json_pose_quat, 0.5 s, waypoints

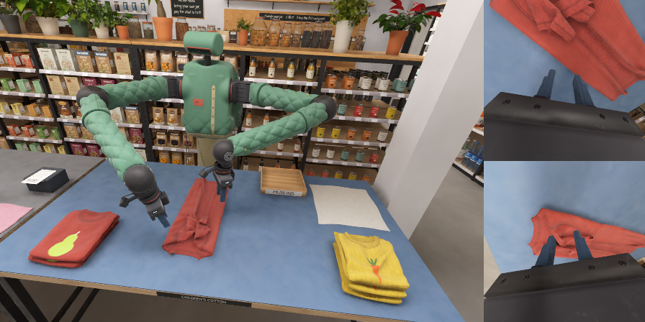R 910 19 106, -19 19 -96, -85 -52 7, 35. L 764 200 124, -2 -6 -100, -89 -44 5, 35. Base. Camera 1506 323 711, -87 -5 -49, -9 100 5
{"right": {"position": [0.910, 0.019, 0.106], "rotation": [0.037, -0.861, 0.489, 0.132], "gripper": 0.035}, "left": {"position": [0.764, 0.200, 0.124], "rotation": [0.032, 0.850, -0.526, 0.008], "gripper": 0.035}, "base": [0.000, 0.000, 0.000]}

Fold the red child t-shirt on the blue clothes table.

{"right": {"position": [0.945, 0.029, 0.075], "rotation": [0.055, -0.701, 0.703, 0.105]}, "left": {"position": [0.930, 0.188, 0.067], "rotation": [0.071, 0.705, -0.705, 0.022]}}
